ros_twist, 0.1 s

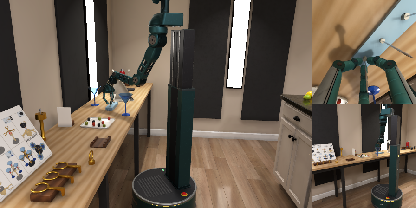R 339 -414 62, -2 0 -100, -95 31 2, 13, tips 0 -14 152, 15 9 152, -12 7 152. Base. Camera 775 1612 593, -38 -89 -25, -92 39 1

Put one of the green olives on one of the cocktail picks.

twist: {linear: {x: 0.001, y: 0.003, z: 0.039}, angular: {x: -0.08, y: 0.02, z: 0.00}}
gripper: {position: 0.021}
thumb: {thumb_x: 0.000, thumb_y: -0.032, thumb_z: -0.002}
index: {index_x: 0.033, index_y: 0.024, index_z: 0.000}
middle: {middle_x: -0.033, middle_y: 0.016, middle_z: -0.001}
cmd_vel: {linear: {x: 0.000, y: 0.000}, angular: {z: 0.00}}
